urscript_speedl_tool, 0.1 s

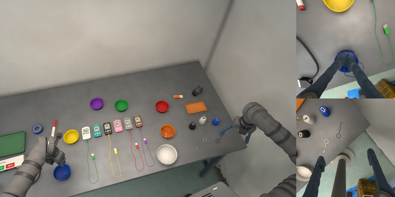R 502 1034 470, 0 100 0, 94 0 -33, 124. L -420 1153 352, -1 100 1, 95 1 -30, 0. Camera 1227, 3 83 56, 100 -4 0

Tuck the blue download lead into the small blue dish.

speedl(in_tool([0.000, 0.000, 0.000, 0.00, 0.00, 0.00]), a=5) # right
rq_move(0) # right
speedl(in_tool([-0.113, 0.021, 0.101, 0.00, 0.00, 0.00]), a=5) # left
rq_move(255) # left
